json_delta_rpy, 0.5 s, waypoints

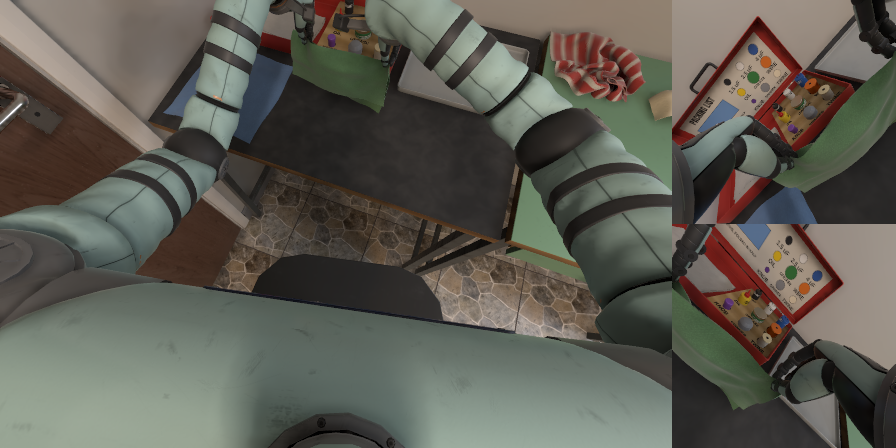R 596 -21 139, 0 0 -100, 97 -23 0, 0, tips 14 38 103, 19 47 104, 3 42 103. L 636 154 140, 0 0 -100, -97 23 0, 0, tips 10 -38 103, 19 -43 106, 4 -53 104. Base. Head 8 66. Camera 110 9 548, 29 6 -95, 14 -99 -2

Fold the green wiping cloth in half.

{"right": {"position": {"x": -3.7, "y": 0.7, "z": -4.8}, "thumb": {"thumb_x": 3.2, "thumb_y": 25.7, "thumb_z": -15.5}, "index": {"index_x": -2.7, "index_y": -16.9, "index_z": -8.1}, "middle": {"middle_x": 0.8, "middle_y": -6.0, "middle_z": -3.1}}, "left": {"position": {"x": -3.8, "y": 0.6, "z": -4.8}, "thumb": {"thumb_x": 7.1, "thumb_y": -27.4, "thumb_z": -16.2}, "index": {"index_x": -3.9, "index_y": 23.6, "index_z": -12.9}, "middle": {"middle_x": 0.0, "middle_y": 8.6, "middle_z": -3.6}}, "base": {"forward": -0.1, "left": -0.1, "turn_left": 0.0}}
